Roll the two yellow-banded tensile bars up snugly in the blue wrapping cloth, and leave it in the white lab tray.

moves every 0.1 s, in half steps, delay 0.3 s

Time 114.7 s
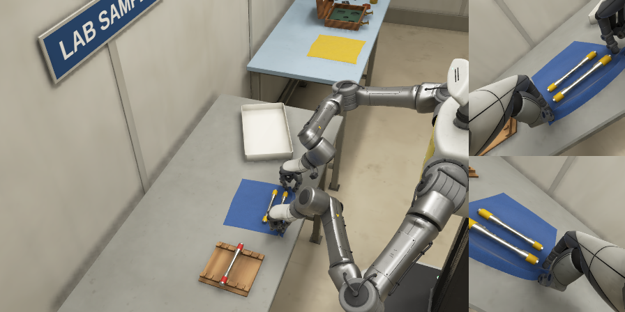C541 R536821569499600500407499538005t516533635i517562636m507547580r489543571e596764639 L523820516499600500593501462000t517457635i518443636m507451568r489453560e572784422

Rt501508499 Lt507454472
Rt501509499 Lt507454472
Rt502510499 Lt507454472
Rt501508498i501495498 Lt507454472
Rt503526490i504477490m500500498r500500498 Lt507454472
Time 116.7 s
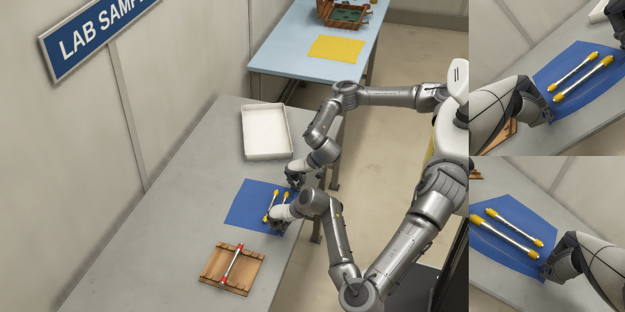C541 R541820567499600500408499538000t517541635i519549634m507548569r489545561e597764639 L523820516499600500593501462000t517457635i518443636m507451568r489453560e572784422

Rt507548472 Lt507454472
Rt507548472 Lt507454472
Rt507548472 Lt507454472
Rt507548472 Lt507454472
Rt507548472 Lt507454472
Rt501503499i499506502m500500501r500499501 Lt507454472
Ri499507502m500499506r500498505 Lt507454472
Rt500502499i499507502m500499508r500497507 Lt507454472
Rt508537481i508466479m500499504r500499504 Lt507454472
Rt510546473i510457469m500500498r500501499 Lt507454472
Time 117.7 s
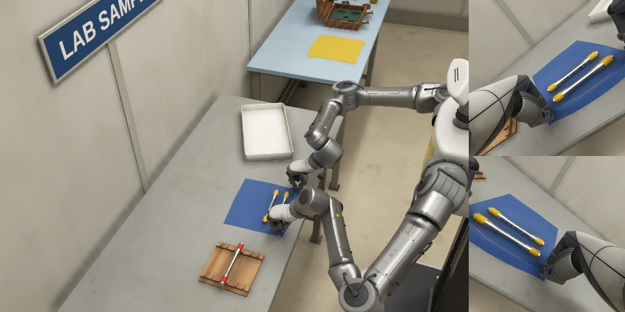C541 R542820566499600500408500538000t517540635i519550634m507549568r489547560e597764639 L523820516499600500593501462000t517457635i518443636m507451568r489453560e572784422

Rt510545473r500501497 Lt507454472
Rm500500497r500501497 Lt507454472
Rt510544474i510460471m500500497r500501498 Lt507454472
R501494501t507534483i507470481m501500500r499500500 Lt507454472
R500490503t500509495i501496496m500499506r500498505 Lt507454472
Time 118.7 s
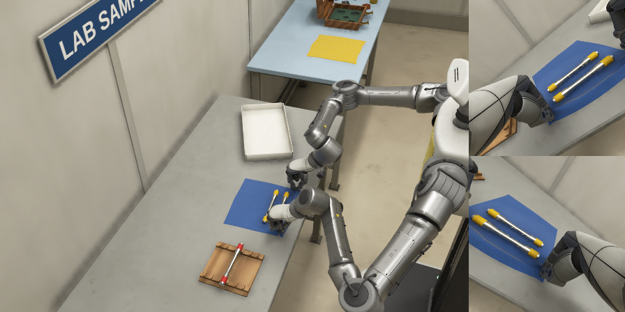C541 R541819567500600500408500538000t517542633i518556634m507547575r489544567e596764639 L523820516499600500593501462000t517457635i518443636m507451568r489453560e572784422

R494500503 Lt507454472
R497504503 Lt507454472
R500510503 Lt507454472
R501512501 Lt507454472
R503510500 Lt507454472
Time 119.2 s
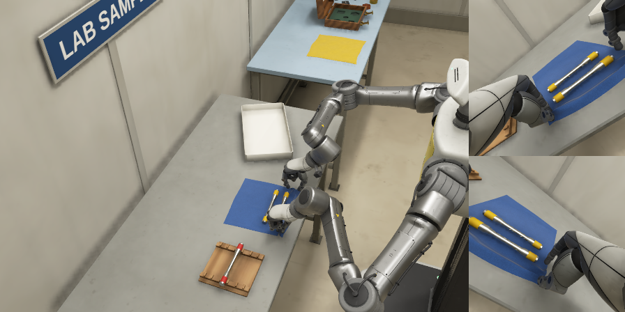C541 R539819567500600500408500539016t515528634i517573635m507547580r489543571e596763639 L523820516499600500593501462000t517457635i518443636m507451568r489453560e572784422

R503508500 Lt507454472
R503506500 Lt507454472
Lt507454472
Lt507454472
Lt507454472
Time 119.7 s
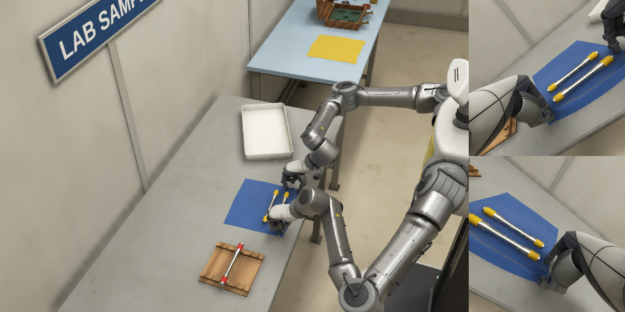C541 R539822567500600500408500539016t515528634i517573635m507547580r489543571e596765638 L523820516499600500593501462000t517457635i518443636m507451568r489453560e572784422

Lt507454472
Rt500501500i499499500 Lt507454472
R506504500t501505500i500496500 L506498500t507454472
R507504499i500495500 L509498497t507454472
R510504499 L510498496t507454472
R510504499t501503500i501493499 L510498499t507454472
R510504499t501503501i501493500 L510498499t507454472
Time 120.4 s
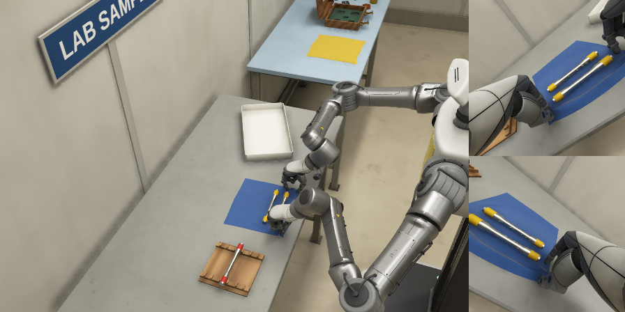C541 R539822567499600500408499539013t515530634i516573636m507547580r489543571e596765638 L524820516499600500593501462000t517457635i518443636m507451568r489453560e572784422

R510504499 L511498497t507454472
R510504499t500503500i500495500 L511498497t507454472
R510504499t501505500i501492499 L510498499t507454472
R510504499i501492499 L510498499t507454472
R510504499t501504500i501493499 L509498497t507454472
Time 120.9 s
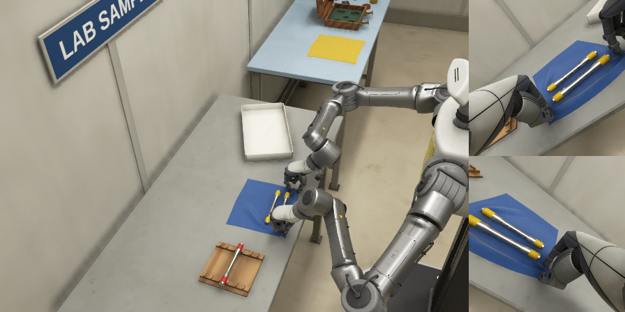C541 R540821567499600500408499539005t516536635i517567636m507547580r489543571e596765638 L526820515499600500593501462000t517457635i518443636m507451568r489453560e573784420

R508504500t501504500i501494500 L509498497t507454472
R506504500501500499500t501504500 Lt507454472
Ri501494499 Lt507454472
Rt501505500i501493498 Lt507454472
Rt501505500i500496499 Lt507454472
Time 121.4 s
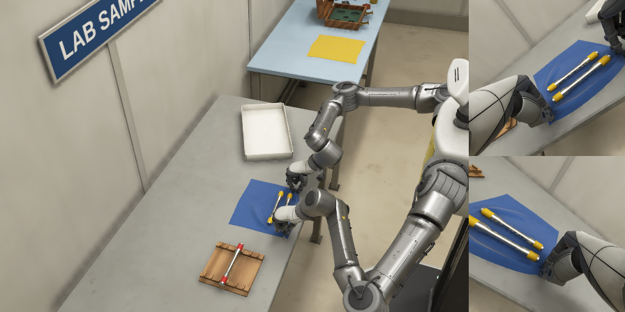C541 R542821566499600500408499539000t517542634i518559636m507547580r489543571e596765638 L528820514499600500593501462000t517457635i518443636m507451568r489453560e574783419

Rt501508498i502489497 Lt507454472
Rt503525489i505471487m500500497r500500498 Lt507454472
Rt505540477i509456474r500500497 Lt507454472
R504502501t506545472i510452468m500500496r500500497 Lt507454472
R506500500t506545473m500500497r500500497 Lt507454472
R506496500t506545473m500500497r500500497 Lt507454472
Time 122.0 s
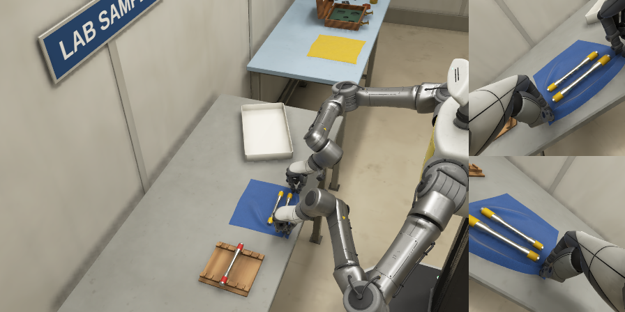C541 R542821566500600500408500539000t517544635i518559637m507547580r489543571e596765638 L528820514499600500593501462000t517457635i518443636m507451568r489453560e574783419

R508490500499500499500t506544473m500500497r500500497 Lt507454472
R508490500t506544473m500500497r500501497 Lt507454472
R508494500t506544473m500500497r500501497 Lt507454472
R507496502t506544473m500500497r500501497 Lt507454472
Rt506543473m500500497r500501497 Lt507454472
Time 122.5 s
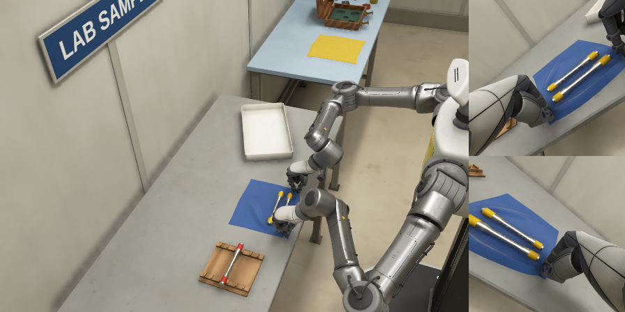C541 R543821566500600500408500539000t518545635i518559636m507547574r489544566e596764638 L528820514499600500593501462000t517457635i518443636m507451568r489453560e574783419

R503498500t506543473m500500497 Lt507454472
Rt506543473m500501498r500501498 Lt507454472
Rt506543473r500501499 Lt507454472
Rt506543474m500501499 Lt507454472
Rt506543474r500501500 Lt507454472
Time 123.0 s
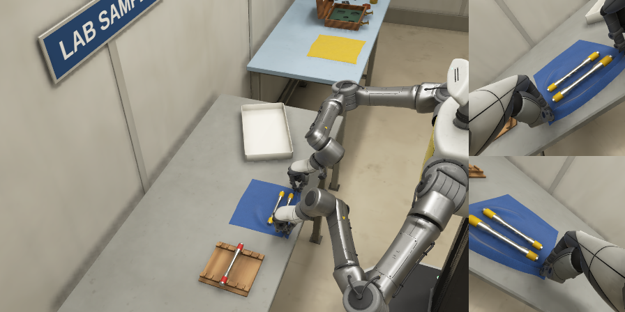C541 R543820566501600500408501539000t518546634i518559637m507547569r489545561e596764638 L528820514499600500593501462000t517457635i518443636m507451568r489453560e574783419

Rt506542474 Lt507454472
Rt506542474 Lt507454472
Rt506542474 Lt507454472
Rt506542474 Lt507454472
Rt506542474 Lt507454472
Rt506542474 Lt507454472
Rt506542474 Lt507454472
Rt506542474 Lt507454472
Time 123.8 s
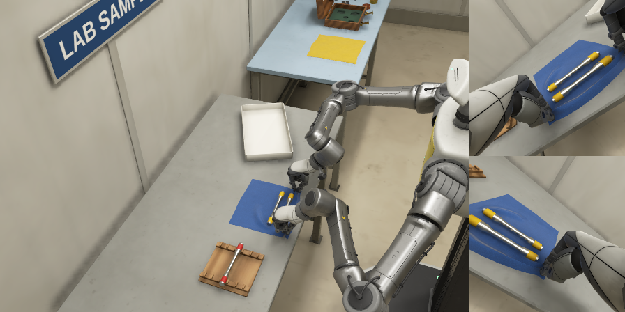C541 R543820566501600500408501539000t518547634i518560637m507549568r489547560e596764638 L528820514499600500593501462000t517457635i518443636m507451568r489453560e574783419

Rt506542474 Lt507454472
Rt506542474 Lt507454472
Rt506542474 Lt507454472
Rt506542474 Lt507454472
Rt506542474 Lt507454472
Rt506542474 Lt507454472
Rt506542474 Lt507454472
Rt506542474 Lt507454472
Rt506542474 Lt507454472
R504498501t506542474 L506498500t507454472
R510498499t506542474e501508499 L510496499t507454472
R516498496t506542474e503510500 L513496496t507454472
R523496492t506542474 L520496492t507454472i510545470
R528496489t506542474 L526496492t507454472
R528496489t506542474 L526496492t507454472
R521494493t506542474e494486497 L520494492t507454472
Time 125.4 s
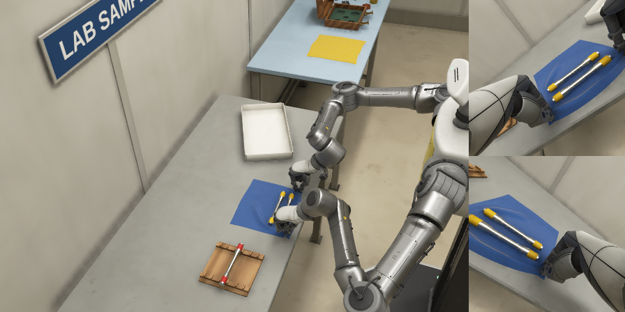C541 R545820565501600500408501539000t518547634i518560637m507549568r489547560e596765638 L529820514499600500593501462000t517457635i518443636m507451568r489453560e575783419

R510488499t506542474e492470500 L510490496t507454472
R499484504t506542474e493470501 L500486503t507454472
R489482508t506542474 L487482507t507454472
R479484512t506542474 L477482511t507454472
R470486515t506542474 L470486515t507454472e476490518
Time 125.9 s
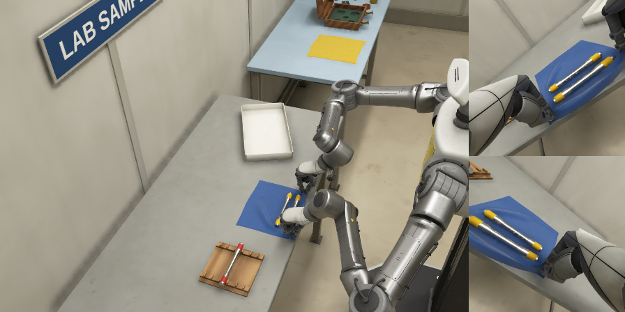C541 R550819563500600500408500539000t518547634i518560637m507549568r489547560e595762638 L534819512499600500593501462000t517456635i518443636m507451568r489453560e578782416

R466490517t506542474 L463488516t507454472
R469494517t506542474 L459492518t507454472
R472498514t506542474 L457496519500500500500t507454472
R479500512t506542474 L457500519t507454472
R484502510t506542474 L457502519t507454472
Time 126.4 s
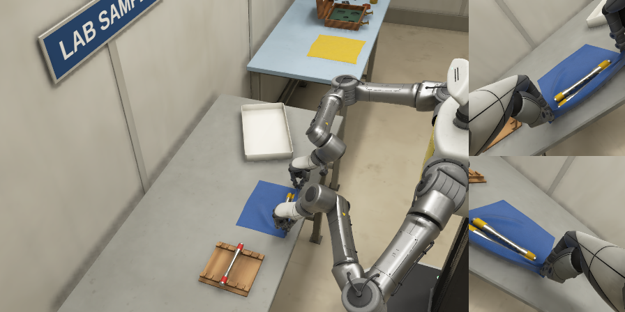C541 R543815566501600500408501539000t518547634i518560637m507549568r489547560e595757639 L527815515499600500593501462000t517456635i518443636m507451568r489453560e572780419

R486504508t506542474 L460502519t507455472
R484506507t506542474 L462504518t507455472
R481508510t506542474 L464508518t507455472
R481510510t506542474 L470512512t507455473
R484514510t506542474 L479512510t507455473
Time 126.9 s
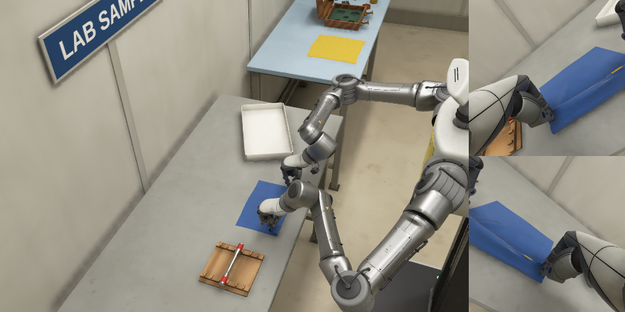C541 R537816569501600500408501539000t518547634i518560637m507549568r489547560e595757639 L514816520500600500593500462000t517456635i518443636m507451568r489453560e566781427

R489514508t506542474 L486512508t507455473
R494510506t506542474 L493508504t507455473
R499506501t506542474 L499504501t507454473
Rt506542474 L501502501t507454473
Rt506542474 Lt507455472
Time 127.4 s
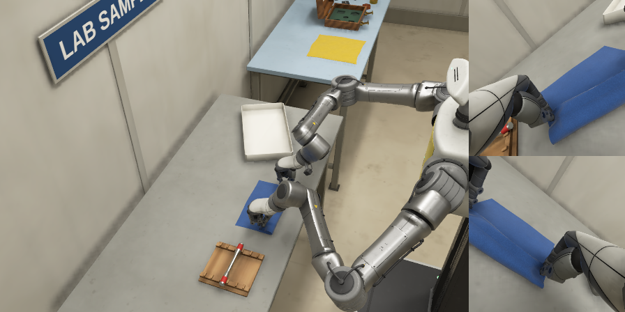C541 R531820571501600500408501539000t518547634i518560637m507549568r489547560e595758639 L506819523500600500592500462000t517457635i518443636m507451568r489453560e564784432

Rt506542474 Lt507455472
Rt506542474 Lt507455473
Rt506542474 Lt507455473
R501498501t505540476i510452470 Lt506456474i509543472
Rt503526486i506466483m500499503r500498503 Lt504471485i506529484m500501504r500501503
R501498501t499501497i501492495m500499505r500497507 L501496501t500495496i501504496m500502508r500501506
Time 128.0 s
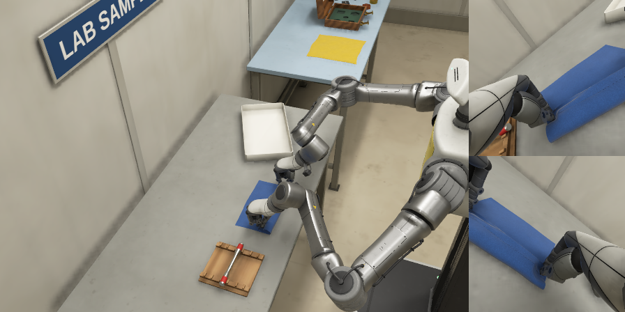C541 R531821571501600500408501539000t518547634i518560637m507549568r489547560e595759639 L506820523499600500593500462000t517457635i518443636m507451568r489453560e564784432

R500496503t498487500i499508498m500498509r500498507 L500496503t499510499i499489499m500501507r500503509
R499494501t498486501i499510499m500499505r500499506 L499494504t498511500i498487500m500500504r500502508
R499488501t498486501i499512500m500500502r500499505 L500486503t498513501i498486501m500500502
R503478500t499494501i499505501m500500502 L504476501t499505501i499494501m500500502
R511464494t500499500r500500502e497492497 L514464500i500500501m500500502
R517456489t500502500i499499500 L521456499t500498500i500502500m500500502
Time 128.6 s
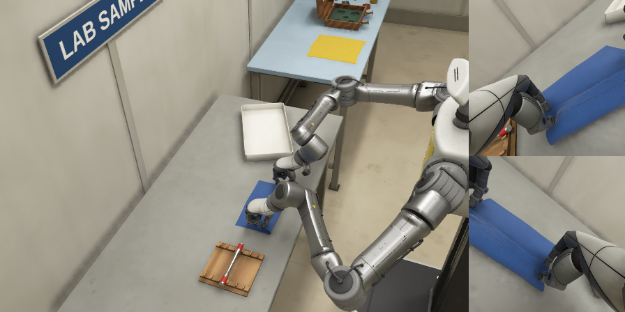C541 R530820571501600500408501539006t516534634i517567635m507547576r489544568e595759639 L505820524499600500593500462006t516466634i517433635m507453576r489456570e563784433

R519460488i500498500m500500502 L524460499m500500502
R516472490m500500502 L521472499m500500502
R509486494m500500502 L511486500m500500502
Rm500501502
L501498501
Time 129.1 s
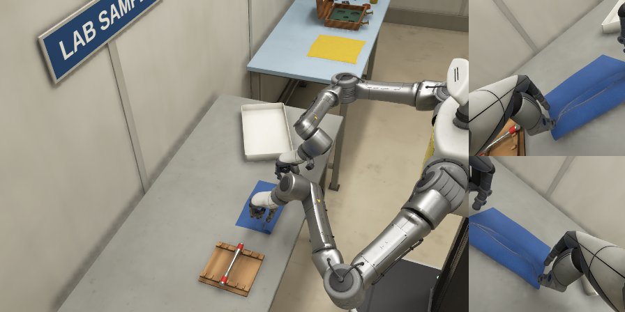C541 R533811569500600500408500539009t516532634i516569636m507546578r489543571e594755638 L509811523499600500593501462009t516468634i516431635m507453579r489456571e562780431

hold
Li500498500
Lt502489499i500488501m499502508r500501503
Lt506467494i502451495m498483539r499500522
Lt511443479i505431482m496433554r496466554
Lt512444472i511433470m498387521r493409545
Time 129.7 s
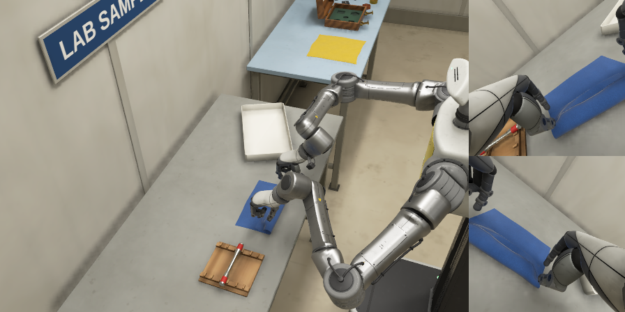C541 R533810569501600500408501539009t516532634i516569636m507547580r489543571e594754638 L510810523499600500593501462009t516467634i516431635m507453580r489456571e562780431

Lt509461474i509466479m500404493r493392509
Lt504483486i507487489r496423480
Lt501495496i503494493m501488490
Lt501496496m500494493r499492492
Rt500501500i500502500
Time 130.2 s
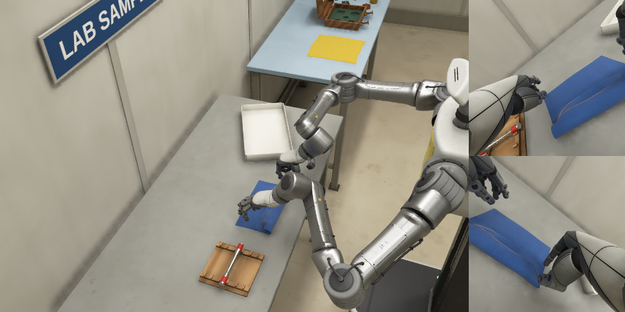C541 R533810568501600500408501539009t516532634i516569636m507547581r489543571e594754638 L510810523499600500593500462037t528404610i526351611m504350624r483375627e562780431

Rt501507500i499516501m499498508r500499503
Rt507536493i502549495m497516539r499502525 Lr500499499
Rt512559478i505569481m495567553r496537555
Rt513561468i511565470m496613521r493595543
Ri509535478m501596493r493604509
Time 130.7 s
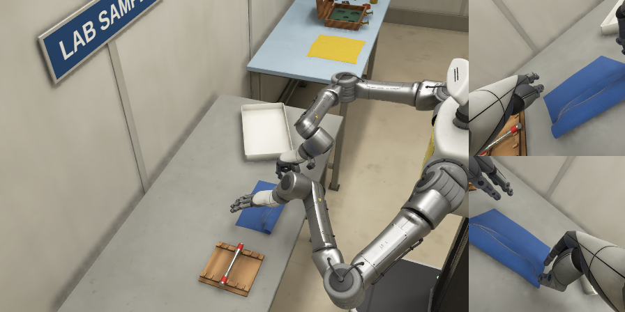C541 R533810568501600500408501539009t516534634i516573636m507547583r489543572e594754638 L510810523499600500593501462039t530396602i529345604m505335610r481344606e562780431

Ri507513489m503549478r496571482
Rt502506494i503506494m502512490
Ri502504495m500507493r500509491
R506498497499500501500m500505495r500505494 L506498503503500500500
R509502486493502507500 L518502507511500500500
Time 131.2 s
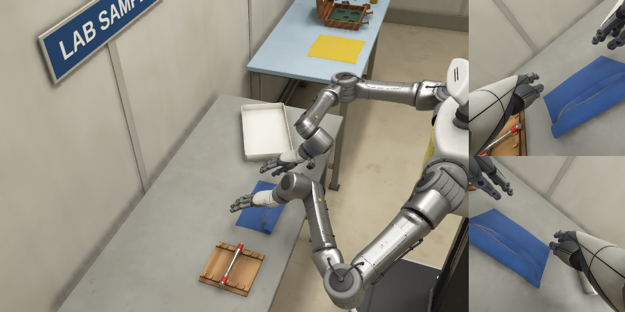C541 R533810568501600500408501539036t530602603i527651610m504659617r481646615e594754638 L510810523499600500593500462039t530396602i529345604m505335610r481343605e562780431

R512506475486504514500 L532506510521498499500
R517510463479504521500 L542510515528496498500e536530476
R519514456476504524500 L549512519533494499500
R519516454473504524500 L553514521535494499500
R519516454473504524500 L552514519537496498500
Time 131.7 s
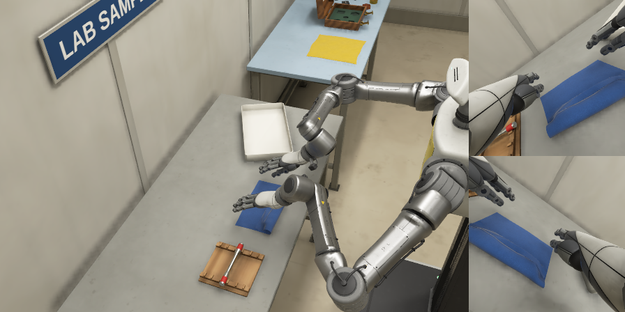C541 R534811565495600495408498540039t530605601i529655605m504665610r481656605e594756638 L513811525500600508593503463039t530396601i529345604m504335610r481343605e565782429

R519514454474506525500 L552516519535496496500
R519514454474506525500 L553516521535494499500
R519516454474506525500e512552486 L553518521535494499500
R520516449473504524500e483486477 L552518522535496499500
R519516448474504522500e437374447 L548518520534496498500
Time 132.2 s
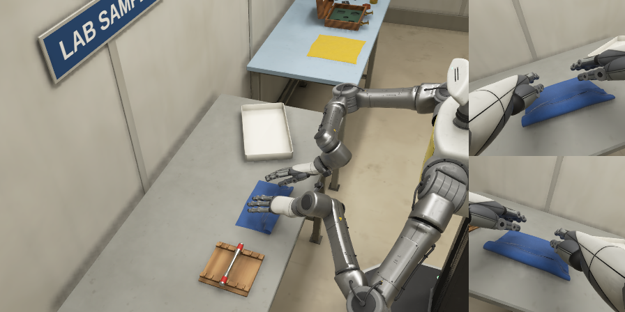C541 R538815552472592472412488546039t530605601i529655605m505665610r481656605e598769638 L526814531501592540594512470039t530396601i529345604m504335610r481343605e580796423

R515520461480504520500e419310403 L544522516531496498500
R506526483487504513500e443350396 L527528510520496497500
R497528500e473412418 L508532509508498500500
R486524511499502501500e485456450 L493526513
R477516514e493478473 L481518512
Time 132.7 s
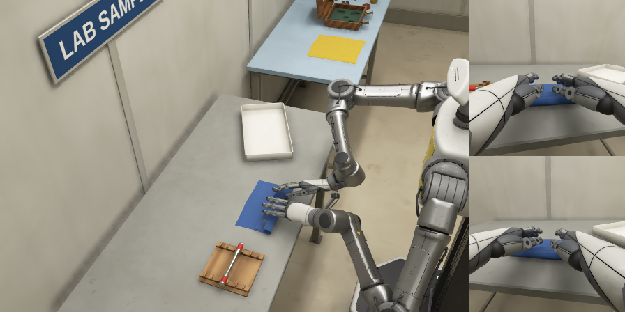C541 R541819537453575454417480553039t530605601i529655605m505665610r481656605e588752625 L539819537499575566596519479039t530396601i529345604m504335610r481343605e603814424

R470512515e497488489 L473512515
R464508515e500490497 L467508515
R462506518500500497500r498499501e499492499 L464506515
R462506518r498499501e500492500 L463504516
R463504519e500498503 L464504518r499501501
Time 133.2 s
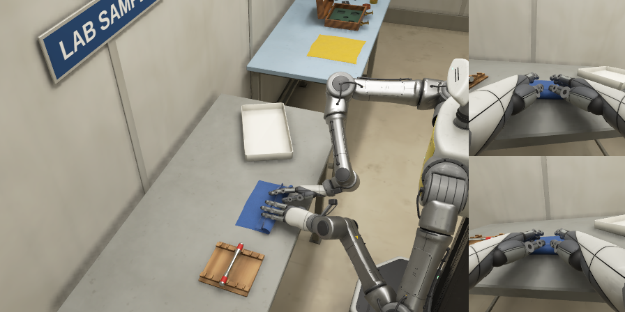C541 R536825539450572452419479554039t530605601i529655605m505665610r483657604e584739613 L536825540499572569596520480039t530396601i529345604m504335610r482343604e606818428

R462502518r498499502e500500503 L466504517
R462500518r498499502 L466500514r499501501
R467494515 L469494514
R480476511r498499501 L480476511
R497460503r499499501 L497460503
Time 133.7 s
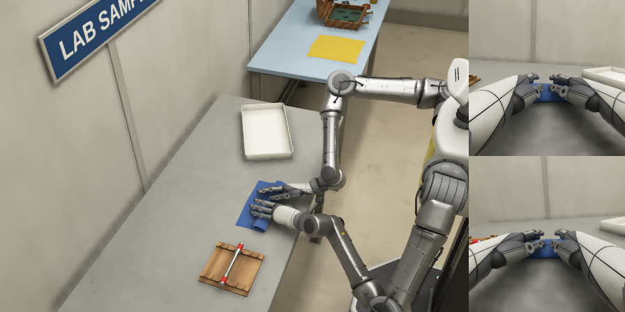C541 R525827544451573452418480554039t530605601i529655605m505665610r481657604e584737613 L526827545499573569596520480039t530396601i529345604m504335610r481343605e598818433

R527460490r501500499 L524460490
R550472482 L547472482
R555484480 L554484481
R547490482e497498486 L544490485
R526496489e497498486 L524494493
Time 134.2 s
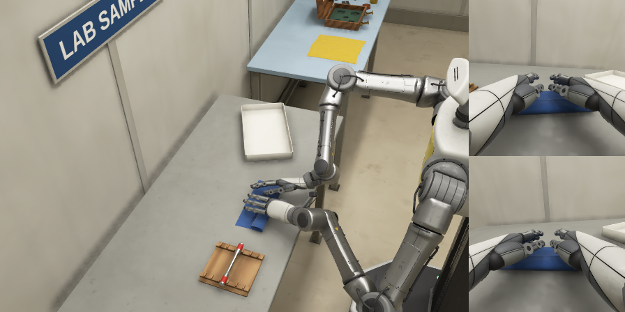C541 R522821545451573452418480554039t530605601i529655605m505665610r480656606e585732615 L523821546499572569596520481039t530396601i529345604m504335610r480344605e593816434

R509498497
hold
hold
R510504496 L513504496
R516512493 L520512492
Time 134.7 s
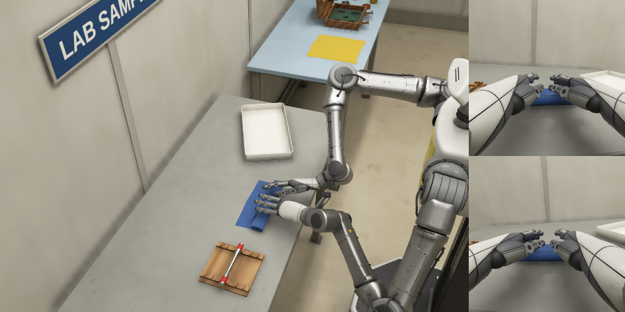C541 R531819541450573452419480555039t530605601i529655605m505665610r481656605e584730613 L531819542499572569596520481039t530396601i529345604m504335610r480344605e599816430

R510520496 L513522496e516504493
R499526501 L501528501e506506500
R486522508 L486524508
R476514515 L474514514
R469510517 L466510517
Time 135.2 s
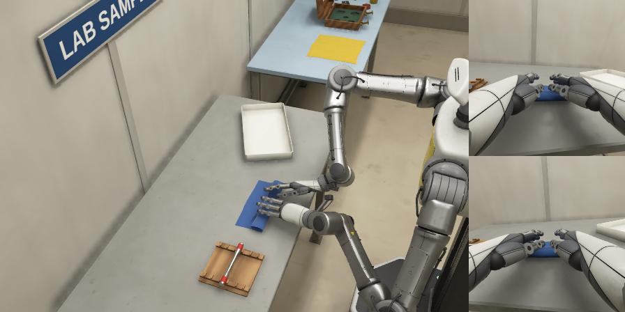C541 R533822540451573452418480554039t530605601i529655605m505665610r481656605e584732612 L534822541499572569596520481039t530396601i529345604m504335610r480344605e602817428

R466508517r498498503 L463510516
R464508515r497498503 L462510518r497503503
R464506515 L462508518r497503504
R467506515r497496505 L462506518r496503504
R467504515r496496505 L463506516r496504505
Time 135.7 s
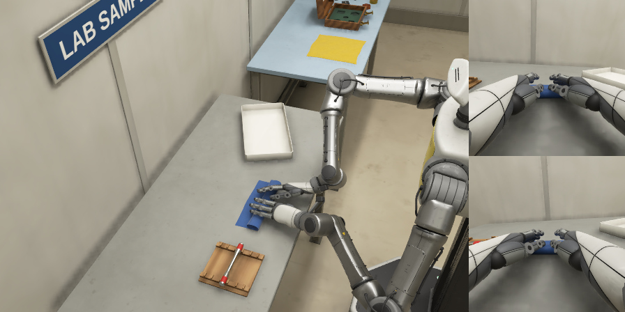C541 R525826544450573453418479554039t530605601i529655605m505665610r483658603e584736613 L526826544498573569596521480039t530396601i529345604m504335610r483342603e597818432

R467500515r496496505 L466502517r496504505
R470494515r496496505 L470496515
R481478510e501482501 L480478511
R497462503 L496464504
R526462492r501501498 L526462492r501499499
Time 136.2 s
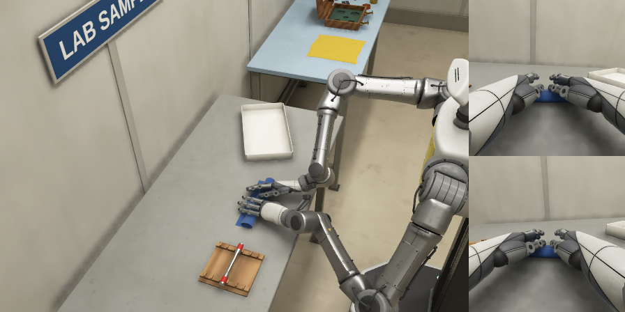C541 R515827548450573453418479554039t530605601i529655605m505665610r481657605e584736614 L515827549498573569596521480039t530396601i529345604m504335610r481343605e589817438

R547472482r502503496 L551472481r502498497e519494471
R554482478r502502497 L557480478
R544490482 L547490482
R524496490r501500500 L527496490
R509500497 L510498499
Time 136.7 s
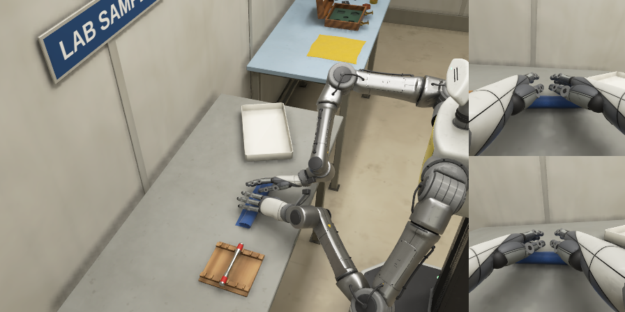C541 R517820547451573452418480554039t530605601i529655605m505665610r479655607e585730615 L517820548498572569596520481039t530396601i529345604m504335610r480345607e588815436

hold
hold
R501506501 L500508503
R500516503500500503500 L497518503
R496524504 L493524504
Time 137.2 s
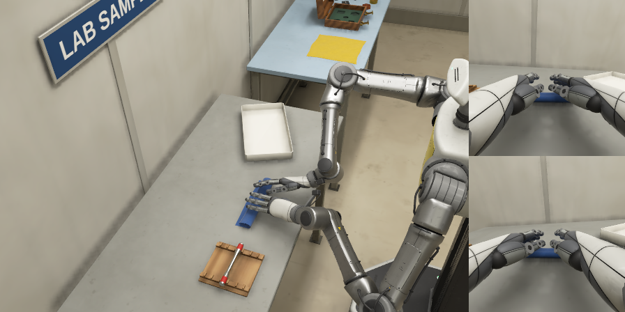C541 R523819544451573452418480554039t530605601i529655605m505665610r481656605e585730614 L523819545499572569596520481039t530396601i529345604m504335610r481344605e592815433

R490524507 L490524507
R479518512 L480518511
R470510515 L470512515
R463508516 L463510516r498502503
R462508518r497498502 L462508518
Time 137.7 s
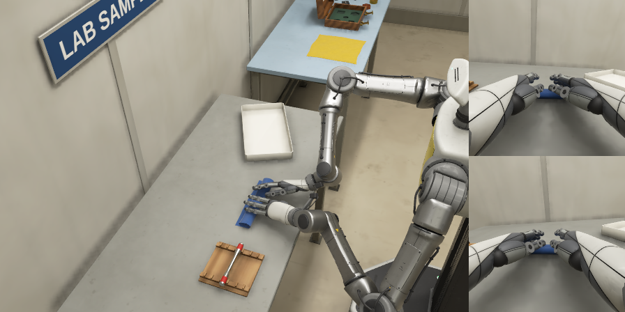C541 R521824545450572452419479554039t530605601i529655605m505665610r482657605e584734614 L522824546499572569596520481039t530396601i529345604m504335610r482343604e593817434

R462508518e499506496 L462508518r497503504
R463504519r497497503e499504496 L462508518r496504505
R467496515r496498503 L466500517r496505505
R473486512499502499500r497498503 L472490514
R484470513500500497500 L482472507497500497500r497503503
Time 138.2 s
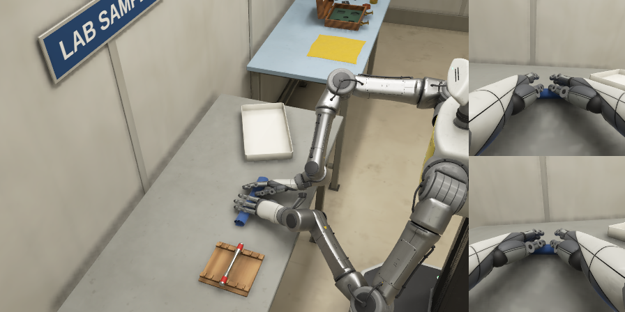C541 R511826549450572453419479554039t530605601i529655605m505665610r483658604e584736614 L511826550498573569596521480039t530396601i529345604m504335610r483341603e587816440

R494458514506500494500r501500500 L489456497493500498500r499500500
R501460524514498489500 L486460486483502500500r501498498e451444487
R504470535520496480500r502501498 L478470477473504501500r502498498
R502476542524494476500 L473474473466506502500
R502478542526494475500 L472478471463506502500r501499499
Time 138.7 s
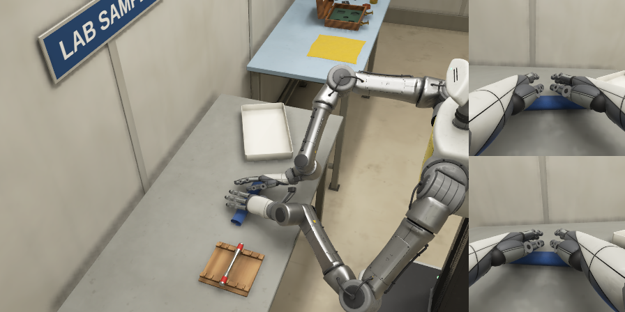C541 R505822553451574454418480554039t530605601i529655605m505665610r479655607e585731614 L504822552499575567596519480039t530396601i529345604m504335610r479346608e578811442

R502476542526494475500 L472478471465506501500
R502476542527496476500 L475476471465504501500
R502476540526496478500 L476476473466504502500
R502478540526494478500 L473478473466506502500
R502478542527494476500e503504523 L472478474463506502500
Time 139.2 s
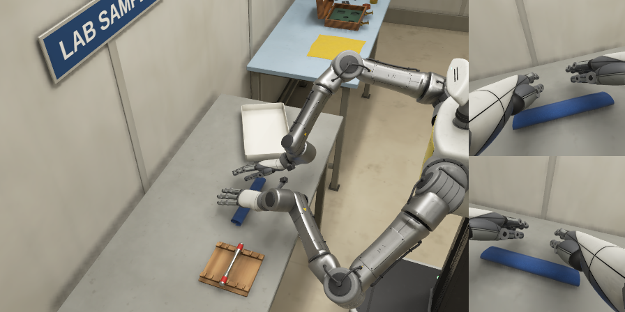C541 R506816564470591470412487546039t530605601i529655605m505665610r481656605e587713609 L496817544501591542595513470039t530396601i529345604m504335610r481344605e564793439

R504482541524494476500e501514533 L475478474466506502500
R505486537520496478500 L480482480470504501500
R504486524516496485500 L486486483477502503500
R506492511509496492500 L493490490487502501500
hold
